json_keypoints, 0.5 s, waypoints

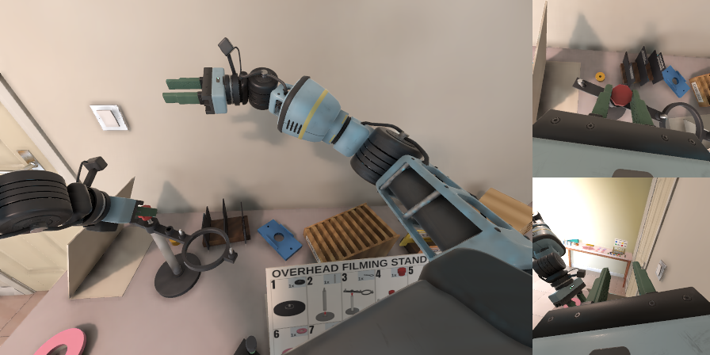R 607 9 584, 22 98 1, 89 -20 40, 40. L 533 144 321, 56 -33 -76, -50 -86 0, 32. Base. Head -21 35. Camera 118 -32 654, 76 -30 -58, -36 -93 0
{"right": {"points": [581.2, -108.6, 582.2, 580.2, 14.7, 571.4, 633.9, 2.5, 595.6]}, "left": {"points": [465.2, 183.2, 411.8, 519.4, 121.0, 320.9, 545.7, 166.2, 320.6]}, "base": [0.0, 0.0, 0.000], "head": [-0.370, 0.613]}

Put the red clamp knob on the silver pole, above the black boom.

{"right": {"points": [581.1, -108.9, 581.7, 579.9, 14.3, 570.9, 633.7, 2.3, 595.0]}, "left": {"points": [465.1, 183.0, 408.4, 527.5, 134.7, 317.4, 537.6, 152.2, 317.3]}}
